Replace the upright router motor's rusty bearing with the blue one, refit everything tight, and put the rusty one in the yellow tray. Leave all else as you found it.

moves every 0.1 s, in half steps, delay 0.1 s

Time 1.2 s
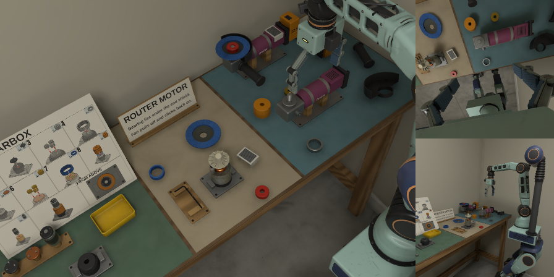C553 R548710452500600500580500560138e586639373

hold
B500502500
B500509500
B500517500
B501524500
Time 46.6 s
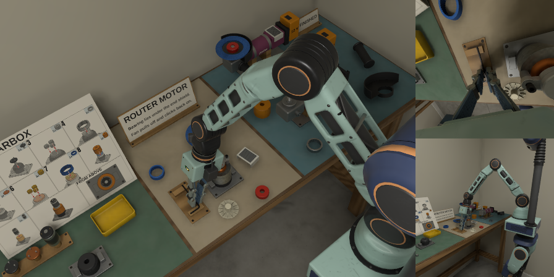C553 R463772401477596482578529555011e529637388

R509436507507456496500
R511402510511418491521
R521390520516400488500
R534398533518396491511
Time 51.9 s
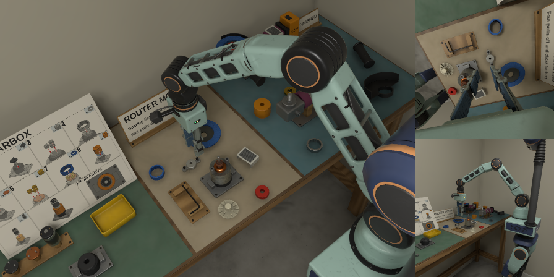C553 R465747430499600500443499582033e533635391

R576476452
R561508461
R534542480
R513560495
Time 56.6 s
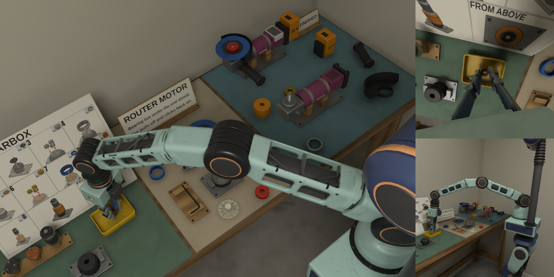C553 R405770393490599503546502589021e493673372

R500510500500500500509
hold
hold
hold
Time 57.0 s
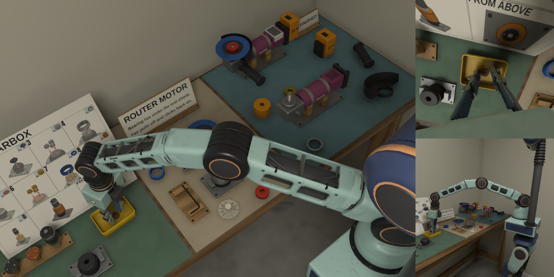C553 R405772393490599503546502589030e493674372

hold
R500468500
R507434503500498500500
R535416523500492500500
R567422546499486498500
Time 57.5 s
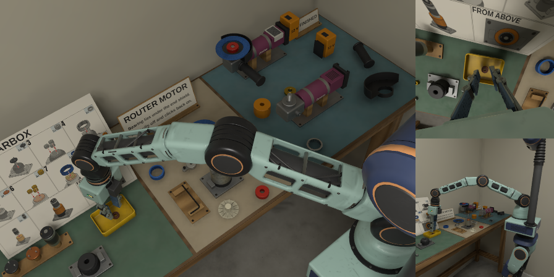C553 R406763393490599503544502590030e494670371

R590436561499484498500
R600454566498482497503
R605464568498482497500
R606468572500482496500
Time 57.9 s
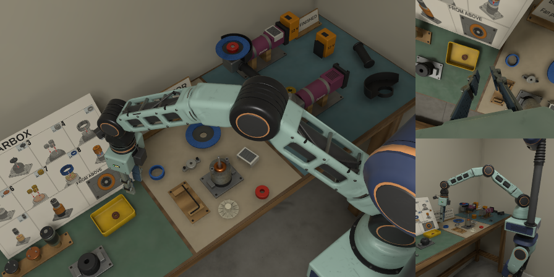C553 R426750407490600501533502594033e508650378

R608472571500482496500
R605476570501482497500
R608478571501482497500
R608478571498482497500
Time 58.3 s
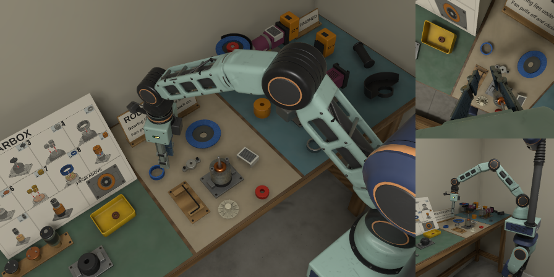C553 R449744422491600500520501598033e524638384

R608480571498482497500
R606484572500482496500
R606484572500482496500
R609484573501484497503
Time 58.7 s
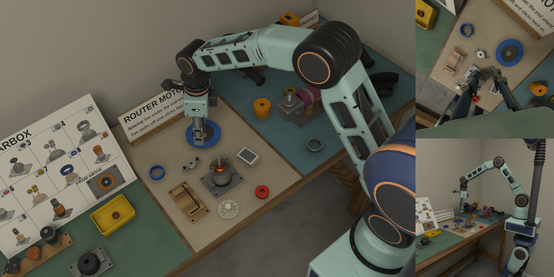C553 R470741436493600499508502600033e538632389

R608486571501484497500
R608488571501482497500
R606490572501482497500
R609490573501482497500e534500517
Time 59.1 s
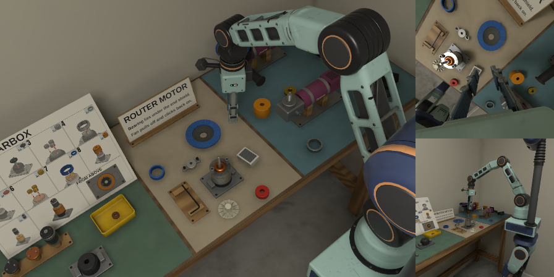C553 R496737454494600498493501600036e549629393

R608490571501482497500e532502518
R606490572502482496500e536506525
R610494574502482496500
R609496573501482497503
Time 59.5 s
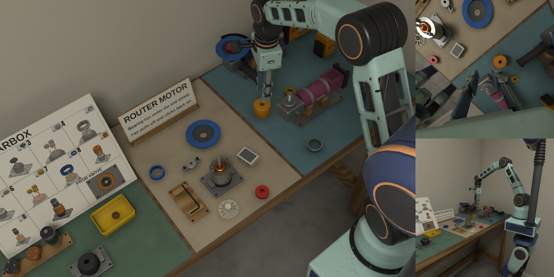C553 R520735470496600498479501598036e557629398

R608496571501484497503
R606496572501484497500
R606498572501482497500
R606502572502482499500
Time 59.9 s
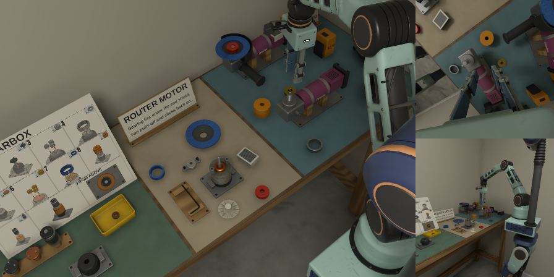C553 R541734483497600498468501595039e566633406

R609504573503482498500
R608508571503482498500
R606512572503482498500
R602520570502484499500
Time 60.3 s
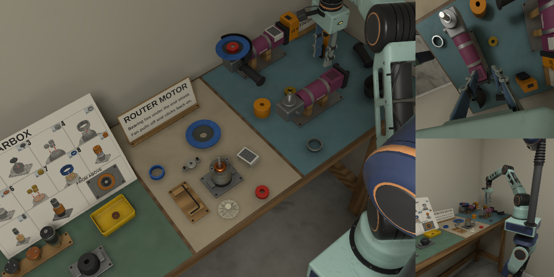C553 R567735501499600499454500589039e575642416

R585530556501484497500
R561538540502484496500
R529526522503490498500
R509508507
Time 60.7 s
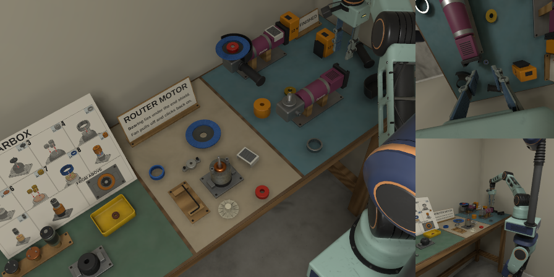C553 R584742512500600499444501583039e583655426

hold
hold
hold
hold
R498538501
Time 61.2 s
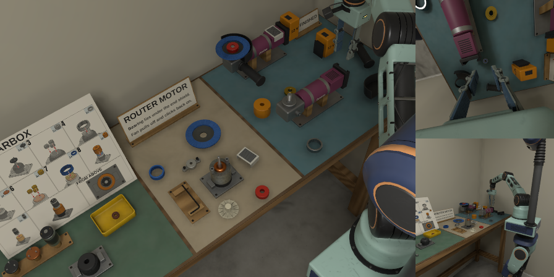C553 R584742512500600500443500582039e583656426

R497576502
R498596504
R498590504
R498590501
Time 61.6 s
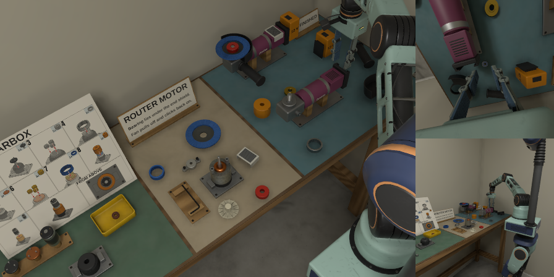C553 R584755513500600500443500582039e584661429

R498586501
R499562503
R501530502500498500461
R500510500
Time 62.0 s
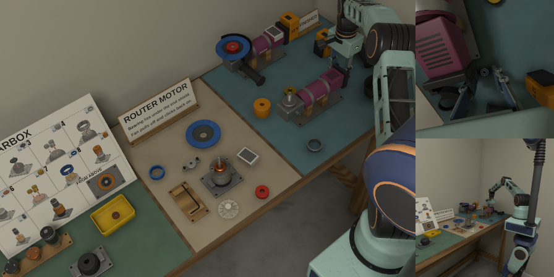C553 R583772513500600499443500582039e584668432

R501506497500500500500
hold
hold
hold
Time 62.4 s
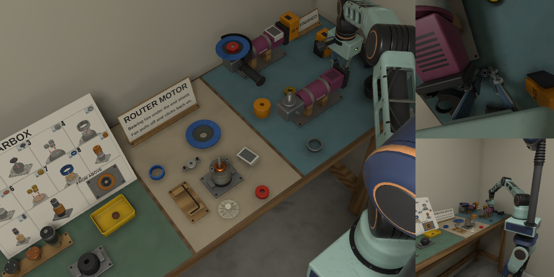C553 R583774513500600500443500582021e584669432

R502498499
R502462499
R502422499
R499400498
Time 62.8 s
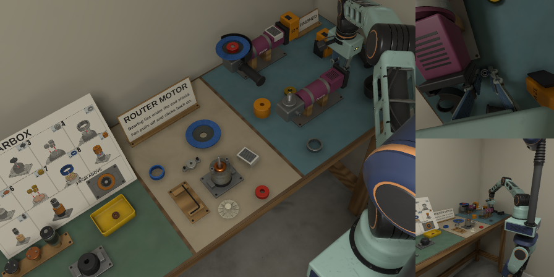C553 R583771513500600500443500582020e584667432

R500400500
R500404500
R494406494
R467424468
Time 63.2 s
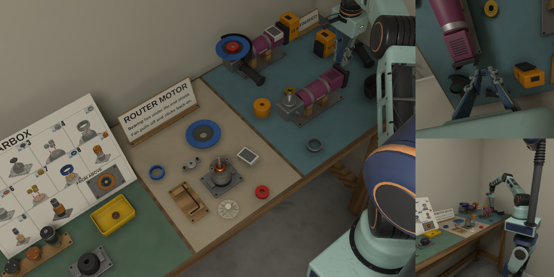C553 R583750513500600500443500582020e584659427

R435448441
R417468424
R412482419
R411490418
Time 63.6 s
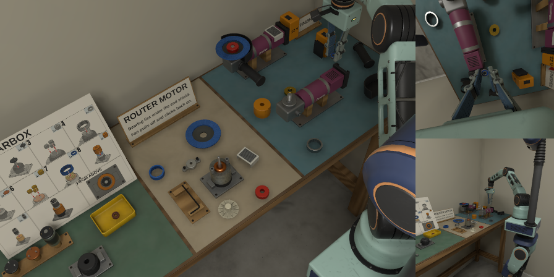C553 R572737502500600501443500582020e579644417

R411492418
R411494418
R412496419
R412498419
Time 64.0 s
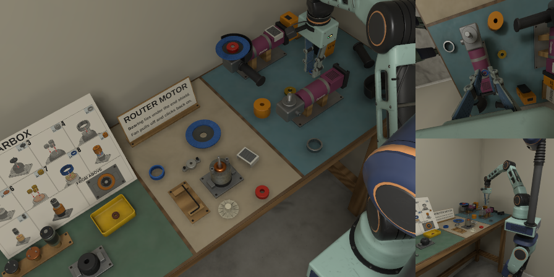C553 R555735487500600500443500582020e572632405

R411500418
R411500418
R412500419500500500500
R411502421
